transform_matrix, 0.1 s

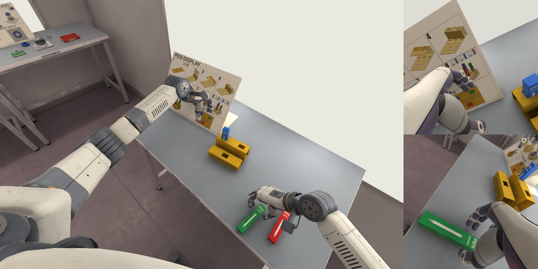R 404 -108 878, -14 9 -99, 56 83 0, 43, tips 15 18 124, 23 76 125, 6 76 125, -10 40 66, -21 39 60. L 717 185 992, -6 -17 -98, -95 31 0, 64, tips 15 -7 124, 23 -86 125, 6 -86 125, -10 -40 66, -21 -40 59. Camera 125 22 1557, 63 19 -75, 29 -96 0
right matrix: -0.815 0.563 -0.139 0.404 0.555 0.826 0.094 -0.108 0.168 -0.001 -0.986 0.878; gripper: 0.043; thumb: 0.015 0.018 0.124; index: 0.023 0.076 0.125; middle: 0.006 0.076 0.125; ring: -0.010 0.040 0.066; little: -0.021 0.039 0.060
left matrix: -0.308 -0.950 -0.057 0.717 -0.934 0.313 -0.175 0.185 0.184 -0.001 -0.983 0.992; gripper: 0.064; thumb: 0.015 -0.007 0.124; index: 0.023 -0.086 0.125; middle: 0.006 -0.086 0.125; ring: -0.010 -0.040 0.066; little: -0.021 -0.040 0.059

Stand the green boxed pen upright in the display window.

right matrix: -0.814 0.564 -0.136 0.405 0.556 0.826 0.095 -0.108 0.166 0.002 -0.986 0.865; thumb: 0.015 0.017 0.124; ring: -0.010 0.040 0.065
left matrix: -0.308 -0.950 -0.057 0.717 -0.933 0.313 -0.175 0.185 0.184 -0.001 -0.983 0.992; gripper: 0.065; middle: 0.006 -0.087 0.125
